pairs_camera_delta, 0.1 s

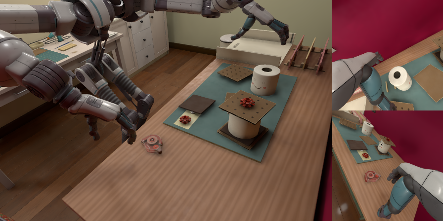R -171 82 683, 9 79 61, 99 -1 -14, 98, tips 22 -1 153, 30 118 155, 6 117 154. L 396 -293 923, 9 78 61, -88 -22 42, 119, tips 21 44 130, 30 -160 130, 6 -160 132. Base. Camera 1396, -9 -78 -61

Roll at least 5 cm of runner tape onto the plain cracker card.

R: position x=+50 y=-1 z=+34 rotation rx=-1.2 ry=-10.2 rz=-8.0 grip=-4 thumb thumb_x=+0 thumb_y=+1 thumb_z=+0 index index_x=+0 index_y=-2 index_z=+0 middle middle_x=+0 middle_y=-1 middle_z=+0 | L: position x=+31 y=-27 z=+30 rotation rx=+0.0 ry=-0.1 rz=+0.1 thumb thumb_x=-1 thumb_y=+1 thumb_z=+0 index index_x=+0 index_y=+1 index_z=+0 middle middle_x=+0 middle_y=+0 middle_z=+0 | base forward=+0 left=+0 turn_left=+0.0
